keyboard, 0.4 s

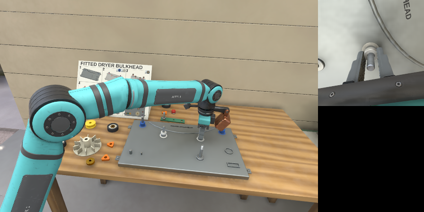R 217 549 692, 1 100 0, 24 0 97, 23. Camera 595, 2 50 86, 100 -4 0

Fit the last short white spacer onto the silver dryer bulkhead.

> r1 z12
